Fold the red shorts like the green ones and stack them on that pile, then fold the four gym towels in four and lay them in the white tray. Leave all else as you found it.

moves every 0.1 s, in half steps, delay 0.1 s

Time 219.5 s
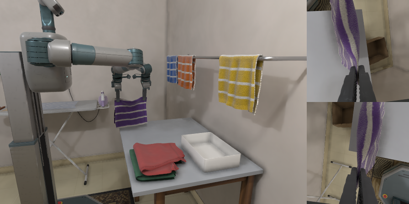C514 R432589609491593536522537410007e473507511 L482589622491593536478463590006e428504653

hold
hold
R498512490 L500512489
R499524482 L502524481
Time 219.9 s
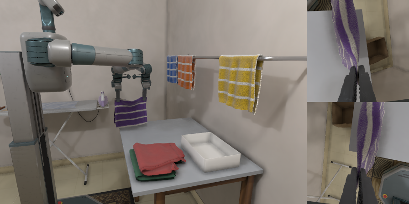C514 R432589609491593536522537410007e473507510 L482589622491593536478463590006e428504653

R501534472 L503534473
R505538467503500499500 L505536467502500501500e525512472
R507538459 L508538460504502502500e531516463
R508538456504500500500 L508538456506502502500e537520455
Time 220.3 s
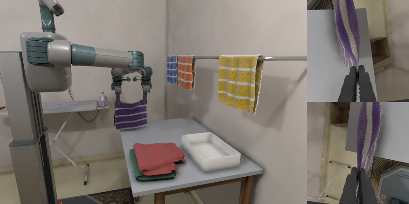C514 R432594606491593536522538410007e475510508 L483594618491593536478463590006e430507650

R510542452506502501500 L510540452506500502500e539528449
R509544449507500503500 L511542450506500501500e537530449
R511548448507500503500 L511548448506500501500e536530446
R511552448506500502500 L511550448506500501500
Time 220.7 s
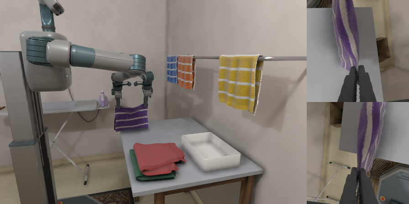C514 R434600599491591539522540411007e477515500 L485600611490591539479459589006e436511642

R511556448506500501500 L511556448506500501500
R509558447506500501500 L511558448506500501500
R512562446506500501500 L511560448506502501500
R510562446506500502500e505544437 L511562448506502501500
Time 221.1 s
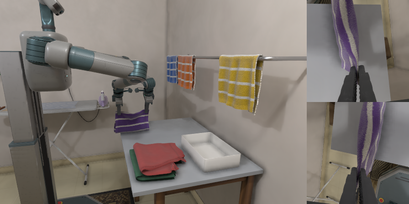C514 R436611589490590543521544413007e479523490 L487611601489590543479456587006e441518632

R512564446506500502500e503542436 L510562446506500501500
R512562446506500502500e502540435 L510562446506500501500
R513562445508500501500e501536433 L513560445506500501500
R511560444508500501500 L513558445508500501500
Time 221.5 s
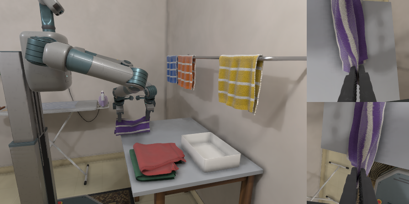C514 R439621580489588546521547414007e479531479 L489621592488588546479452585006e446526621

R511560444508500501500 L512558442508500501500
R511560444508500501500 L511558444508502501500
R513558445508500501500 L510558446508502501500
R512556446508500501500 L512556446
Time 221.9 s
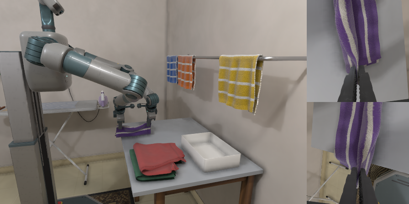C514 R441631571488586550521552417007e478538467 L491631583487585550480448583006e449534606

R512550446 L512550446506500501500
R511548448506502502500e491516444 L511546448506500501500
R511540450506502502500e494508447 L511540450506500501500
R510536452508500501500 L510534452506500501500
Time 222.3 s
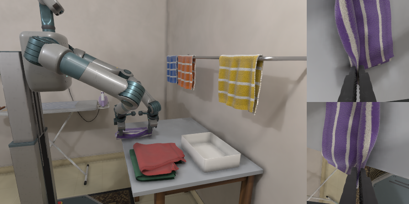C514 R443640562487584553520555419007e476544456 L494640574486583553481445581006e449541590

R511528455506500501500 L511528455
R509524454 L511522455504502500500
R509518458504500502500 L509516458504502500500
R508514462 L508512462
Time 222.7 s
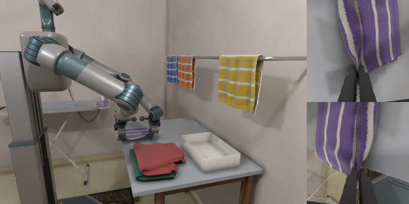C514 R445644554487582556519558421007e474546447 L496644566485582556481442579006e447546575

R504510476 L504508476503500499500
hold
R498502499
L497500501
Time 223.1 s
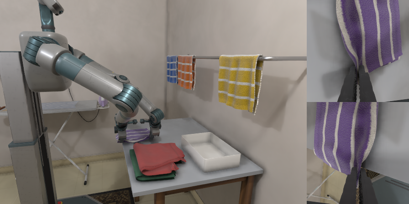C514 R446646549486581557519559421007e473546442 L497646562485581557481441579006e445549565

L497500501
hold
hold
hold
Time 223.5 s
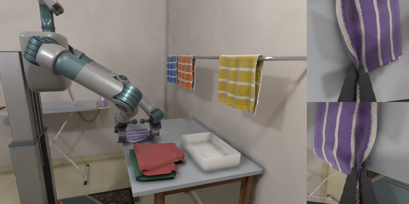C514 R446646549486581557519559421007e473546442 L497646562486581557481441579006e445549565

R497502503 L497500503
L496500505
hold
hold
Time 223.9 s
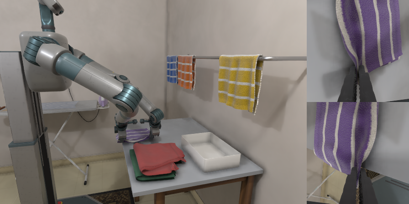C514 R446646549486581557519559421007e473546442 L497646562486581557481441579006e445549565

hold
R499500502500500500506 L497500501500500500506
R499498502500500500518 L498500499500500500518
R500498500 L498498499
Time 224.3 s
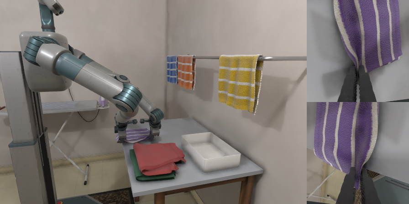C514 R446646550486581557519559421013e473546442 L497646562486581557481441579006e445549565

R499496497500500500503 L499496497501500498503
R503490488 L503488488
R504480480500500500505 L505478478500500500505
R504470469498498499500e518452479 L503468473496498498500
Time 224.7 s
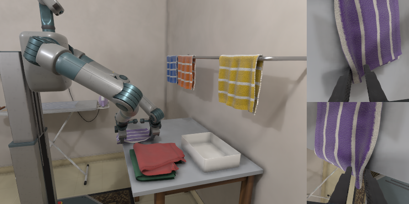C514 R447644549486581557519559421033e473545442 L497644561486581557481441578033e445548565

R504462465493496497505 L501460478493494497505
R502452464487492494500 L496452485485490496500e527450568
R502448466479488493503 L493446491479488493503
R497450471475484492500 L492446494475484492500
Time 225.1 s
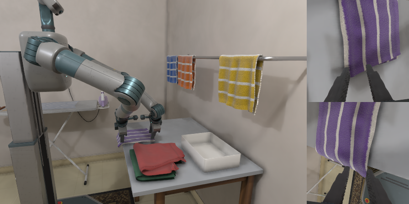C514 R448638543486583554521556420038e476538439 L498639557486583554478444580038e448544568

R496456479474480489500 L489454495474480489500
R494464484475478487500e529422560 L485462500476476485500
R494470489477476483504e521440557 L481468505477474483504
R492474492477474482500e518446560 L474472515477472482500
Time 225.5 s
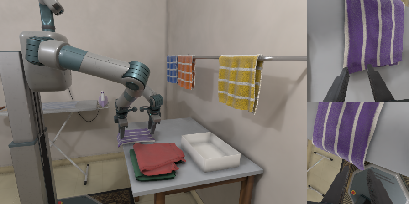C514 R448630539487590541533543416041e482524446 L496630556487591540466458584041e451536586

R493474495477472482500e515444572 L470472524477472482500
R497474497476470481500e512448575 L466472533476470481500
R496474498476470481504e507460570 L461474540476470481504
R494476499475468478500e504462576 L455476548474470480500
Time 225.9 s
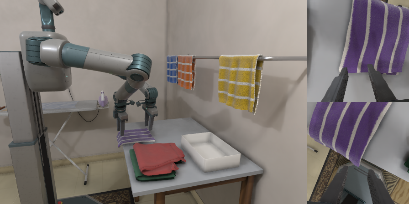C514 R447625538492597525552525418049e484516456 L491625560493597524447476581049e449533606

R496476500475468478500e501454590 L451478553475470478500
R496480500475468478500 L448480556475468478500
R497482501475468478503 L446482560475466478504
R497484503475468478500 L444484559474466480500
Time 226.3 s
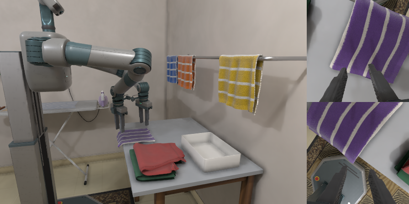C514 R447621538501600509569506428052e485509470 L484621569503600508431496572053e439533629

R497486503473468476500 L442488558474468480500
R497490503473468476500 L442490554475468478500
R497490503473468476505 L444492550475466478504
R497494503478468475500e473488584 L444496544478466475500
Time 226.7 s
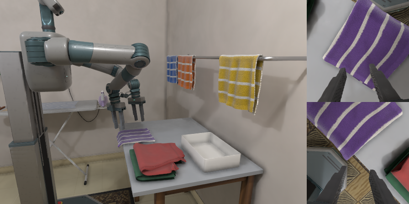C514 R447618539514599495581486443057e482503488 L475618579515599494419516556057e422534650

R496496505482466475500e477508564 L442500538483466473503
R495502507488464473500e479532548 L438504532490466472500
R492504509490464472505e479544543 L431506529493464471503
R490508513495464472500e477554538 L425508527495464472500
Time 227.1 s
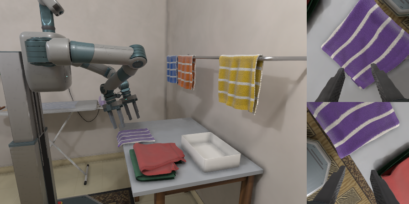C514 R446618540530595489587468462062e478504501 L465618586532594490413534536063e403538663

R489510515496466470500e475560537 L419512526495464472500
R487514516497466471500e475562533 L418514524495464472500
R485516515497466472505e471564533 L417518521497464472505
R482518516497466472500e470564530 L419518515497466472500
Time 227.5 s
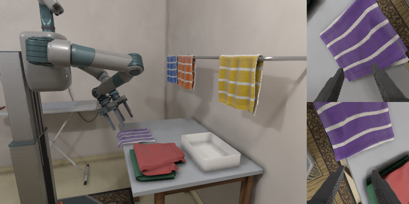C514 R445619542545589494587455479062e474515508 L453620591547588494414547519063e385544669

R483518514496468474500e469564526 L424520511497468472500
R483520514496468474500e470566520 L430520507497468472500
R484522513496470474504e470568515 L436522503496470474500
R483524510498472475500e469568511 L442522499498474475500
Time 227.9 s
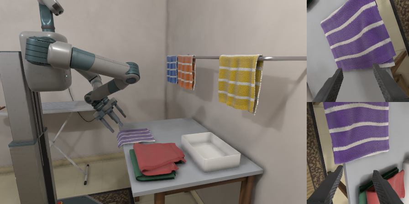C514 R442622546560580503580440499071e468527512 L439623594562578504422562498068e369553669

R481526509499474476500e467570506 L449526498501478477503
R481532505501480477500e465574500 L454532496503482477500
R479540504504484476500e460582496 L459540495503486477500
R478546501504486476500e456588490 L461544494505488478500
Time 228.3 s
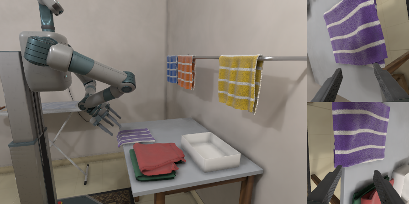C514 R439626547569572510571430510071e463540514 L431627594570571511430571489071e359561664

R476550501505488478500e456586486 L466546492504490480500
R477550499504490480500e457578484 L469544491505492483500
R479548498505492483500e459558495 L473540491504494485500
R486534496503494488500 L482528492502496490500
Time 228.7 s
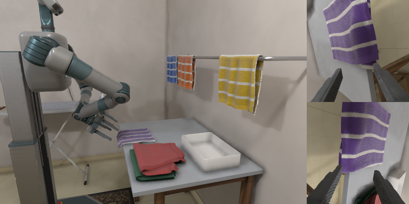C514 R435635548577561518559421513071e455555512 L425635593578560518441580487071e353569659

L489516495
hold
hold
hold
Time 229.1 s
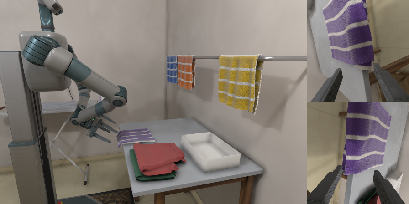C514 R434638548579557520556418514071e451559512 L423638592579558519444582486071e351571656

hold
hold
R497502497
R498502495 L502502496
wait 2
